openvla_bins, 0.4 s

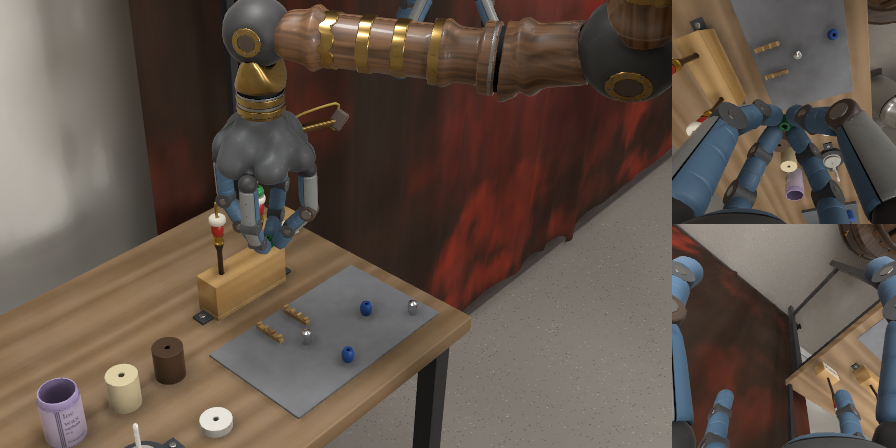R 184 -287 1488, 0 84 55, -73 37 -57, 195, tips 0 -110 179, 109 0 179, 0 109 179, -109 0 179. L -91 14 1194, 0 84 54, 96 15 -23, 13, tips 0 17 178, 16 0 179, 0 -16 179, -16 0 179. Camera 852, 0 -84 -55

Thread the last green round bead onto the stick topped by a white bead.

128 128 128 128 128 128 255 128 128 128 128 128 128 128 128 128 128 128 128 89 75 146 128 128 128 0 128 128 128 128 128 128 128 128 128 128 128 128
